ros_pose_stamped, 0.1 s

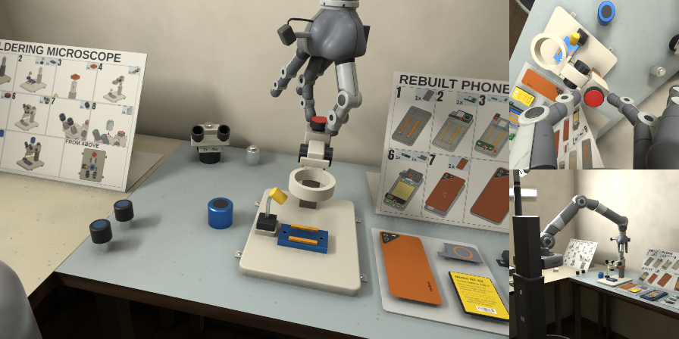R 634 -258 207, 0 0 -100, 82 57 0, 46, tips 0 -36 176, 30 125 157, 0 34 178, -30 124 157. Base. Camera 33 -235 407, 87 13 -47, 18 -98 5
pose: {position: {x: 0.6341, y: -0.2581, z: 0.2074}, orientation: {x: 0.465, y: 0.885, z: 0.002, w: 0.001}}
gripper: {position: 0.0462}
thumb: {thumb_x: 0.0000, thumb_y: -0.0358, thumb_z: 0.1757}
index: {index_x: 0.0303, index_y: 0.1245, index_z: 0.1570}
middle: {middle_x: 0.0000, middle_y: 0.0337, middle_z: 0.1783}
ring: {ring_x: -0.0303, ring_y: 0.1245, ring_z: 0.1570}
base: {forward: 0.0000, left: 0.0000, turn_left: 0.000}

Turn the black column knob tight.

pose: {position: {x: 0.6338, y: -0.2584, z: 0.2073}, orientation: {x: 0.468, y: 0.884, z: 0.002, w: 0.001}}
gripper: {position: 0.0404}
thumb: {thumb_x: 0.0000, thumb_y: -0.0318, thumb_z: 0.1757}
index: {index_x: 0.0303, index_y: 0.1243, index_z: 0.1575}
middle: {middle_x: 0.0000, middle_y: 0.0287, middle_z: 0.1783}
ring: {ring_x: -0.0303, ring_y: 0.1246, ring_z: 0.1568}
base: {forward: -0.0001, left: 0.0000, turn_left: 0.000}
